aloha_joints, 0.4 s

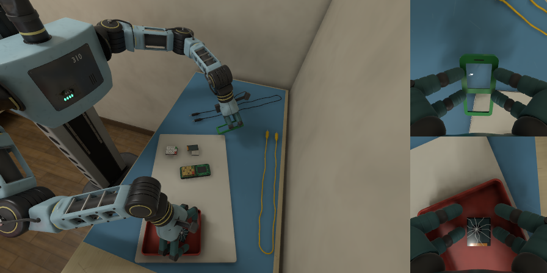R joints 47 26 -38 82 -146 85 -63, 633 -198 15, 43 2 -90, 5 -100 0, 38, tips 19 -27 112, 19 27 112, -19 27 111, -19 -27 111. L joints 78 47 -81 88 -113 74 -10, 607 246 51, 37 1 -93, 56 -80 22, 34, tips 19 25 110, 19 -25 111, -19 -25 111, -19 25 110. Torso joints 632. Base. Camera 715 -296 614, -26 59 -77, 90 43 3
[1.356, 0.827, -1.405, 1.541, -1.976, 1.290, -0.182, 0.31, 0.019, 0.025, 0.110, 0.019, -0.025, 0.111, -0.019, -0.025, 0.111, -0.019, 0.025, 0.110, 0.814, 0.448, -0.662, 1.437, -2.551, 1.477, -1.106, 0.34, 0.019, -0.027, 0.112, 0.019, 0.027, 0.112, -0.019, 0.027, 0.111, -0.019, -0.027, 0.111, 0.632, 0.000, 0.000, 0.000]

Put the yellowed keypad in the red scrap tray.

[1.356, 0.827, -1.405, 1.542, -1.976, 1.290, -0.182, 0.17, 0.019, 0.008, 0.100, 0.019, 0.002, 0.090, -0.019, 0.002, 0.088, -0.019, -0.001, 0.091, 0.856, 0.424, -0.687, 1.521, -2.505, 1.561, -1.134, 0.33, 0.019, -0.027, 0.111, 0.019, 0.026, 0.111, -0.019, 0.026, 0.111, -0.019, -0.026, 0.111, 0.632, 0.000, 0.000, 0.000]
